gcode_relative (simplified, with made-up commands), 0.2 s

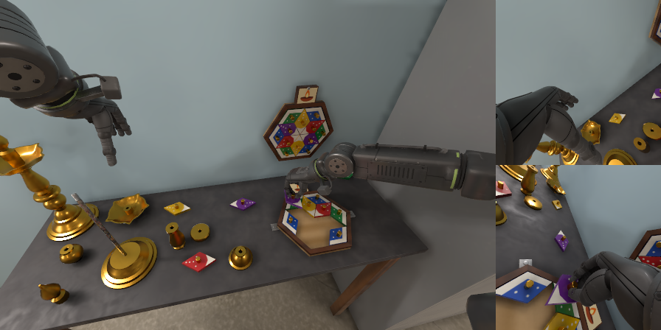R 518 -265 75, 0 -2 -100, 75 66 -2, 5, tips 13 29 104, 21 49 106, 5 45 105, -8 34 51, -18 34 46. L 502 139 343, 0 0 -100, -100 1 0, 81, tips 13 10 103, 18 -89 104, 3 -90 105, -11 -90 102, -24 -88 86. Base. Camera 142 -26 556, 74 -18 -65, -23 -97 0

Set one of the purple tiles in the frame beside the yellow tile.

T1 G91 G1 X-14.1 Y-6.2 Z-0.3 A0.4 B0.2 C17.9 S0.0
